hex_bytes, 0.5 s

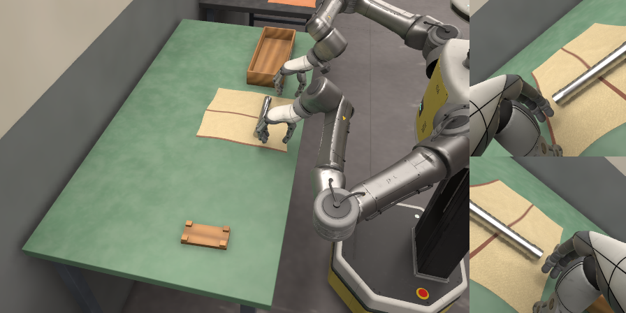R 192 853 1169, -5 100 1, -97 -6 25, 44, tips 14 21 135, 25 81 135, 6 81 135, -11 81 131. L 129 853 934, -5 100 1, 97 5 -26, 43, tips 14 -21 134, 24 -80 135, 6 -81 136, -12 -82 131. Base. Camera 894, 0 71 70, 100 0 0

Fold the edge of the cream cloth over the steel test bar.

82580393D8008008009B480182A8028017E78048008008008007E980181180D93C8008008009B77F97EA7FF80181680080081A80180081B800800800800
